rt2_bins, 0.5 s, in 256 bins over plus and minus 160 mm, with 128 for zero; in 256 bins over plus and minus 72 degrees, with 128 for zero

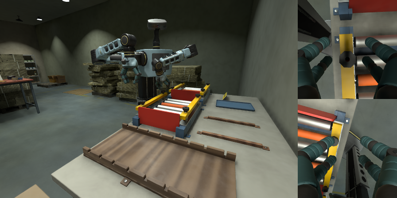R 332 -420 260, 0 0 -100, -78 -63 0, 39, tips 19 -28 131, 19 28 131, -19 28 131, -19 -28 131. L 208 -52 156, -18 47 -87, 93 36 0, 54, tips 19 35 131, 19 -35 131, -19 -35 131, -19 35 131. Base. Camera 1033 -791 379, -78 55 -28, 58 81 -3

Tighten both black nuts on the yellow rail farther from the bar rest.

0 128 128 128 128 128 128 165 128 128 128 128 128 128 128 128 128 128 128 128 128 128 133 128 128 128 130 128 128 128 128 128 128 128 128 128 128 128 128 128 128 128
